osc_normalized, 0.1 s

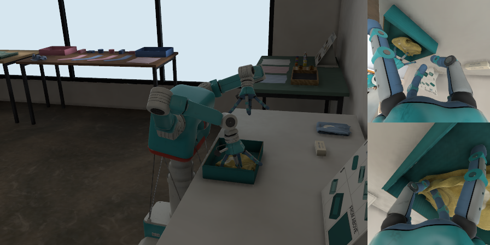R 428 -411 35, 28 -6 -96, -8 99 -9, 4, tips 0 -7 125, 90 0 114, 0 10 125, -88 0 115. L 398 -60 167, 18 -56 -81, 4 83 -56, 15, tips 0 14 123, 94 0 110, 0 -14 123, -94 0 110. Base. Camera 699 -1791 781, -33 88 -35, 94 34 -4

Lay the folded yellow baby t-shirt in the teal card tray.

[0.000, 0.000, 0.000, 0.000, 0.000, 0.000, 0.63, 0.000, -0.010, -0.001, 0.006, 0.000, -0.003, 0.000, 0.010, 0.000, -0.018, 0.000, -0.014, 0.000, 0.000, 0.000, 0.000, 0.000, 0.000, 0.77, 0.000, 0.000, 0.000, 0.000, 0.000, 0.000, 0.000, 0.000, 0.000, 0.000, 0.000, 0.000, 0.000, 0.000, 0.000]
